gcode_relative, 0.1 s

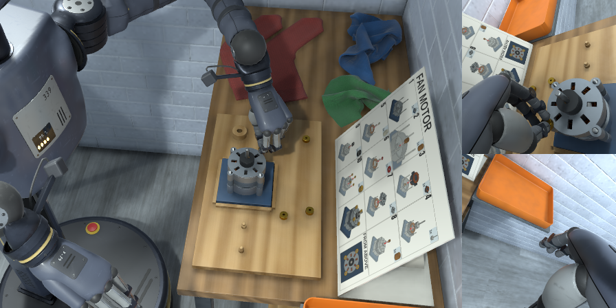R 403 -271 278, 0 0 -100, 100 0 0, 96, tips 15 -12 123, 21 106 124, 4 106 125, -13 107 122, -28 104 102. L 489 225 121, 1 0 -100, -77 64 0, 0, tips 16 -40 122, 23 -55 123, 4 -53 124, -10 -41 58, -21 -40 52. Camera 721 -523 1049, -24 58 -78, 92 38 0

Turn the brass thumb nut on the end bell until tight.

T2 G91 G1 X0.1 Y0.2 Z-1.0 A0.0 B-0.1 C-2.0 S0.0
